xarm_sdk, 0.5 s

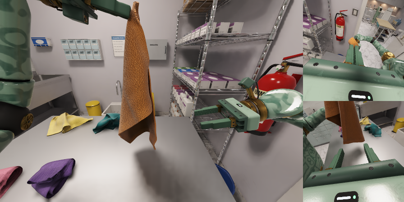R 505 -161 1055, 11 95 -28, 99 -11 1, 59. L 516 58 1327, 10 -96 -26, -99 -11 0, 3. Base. Head 0 25. Camera 234 0 1244, 91 0 -42, 0 -100 0
right.set_servo_cartesian([504.9, -161.3, 1055.0, 178.9, -73.7, 84.8])
right.set_gripper_position(456)
left.set_servo_cartesian([515.5, 57.8, 1327.0, 179.6, -75.0, -83.4])
left.set_gripper_position(21)
base.move(0.0, 0.0, 0.0)
head.move(-0.1, 25.0)

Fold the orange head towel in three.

right.set_servo_cartesian([503.5, -157.7, 1056.5, 178.3, -75.1, 86.2])
left.set_servo_cartesian([514.6, 59.2, 1327.3, 179.3, -75.2, -85.0])
left.set_gripper_position(10)
